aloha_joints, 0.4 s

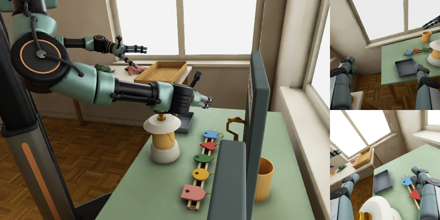R joints -15 32 83 116 -48 15, 467 -285 270, 65 69 -33, 56 -72 -41, 118, tips 0 -68 146, 12 67 147, -12 67 147. L joints -22 25 104 94 -38 -7, 461 201 324, 69 -65 -32, -73 -62 -29, 126, tips 0 75 145, 12 -74 147, -12 -74 147. Torso joints 945. Base. Camera 56 -900 578, 39 81 -45, 88 -47 -8
[-0.377, 0.442, 1.822, 1.638, -0.656, -0.124, 1.00, 0.000, 0.075, 0.145, 0.012, -0.074, 0.147, -0.012, -0.074, 0.147, -0.255, 0.561, 1.440, 2.023, -0.830, 0.257, 0.93, 0.000, -0.068, 0.146, 0.012, 0.067, 0.147, -0.012, 0.067, 0.147, 0.945, 0.000, 0.000, 0.000]

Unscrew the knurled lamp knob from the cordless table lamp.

[-0.376, 0.442, 1.821, 1.637, -0.656, -0.124, 1.00, 0.000, 0.075, 0.145, 0.012, -0.074, 0.147, -0.012, -0.074, 0.147, -0.384, 0.580, 1.708, 1.575, -0.637, 0.849, 0.72, 0.000, -0.056, 0.146, 0.012, 0.050, 0.147, -0.012, 0.050, 0.147, 0.945, 0.000, 0.000, 0.000]
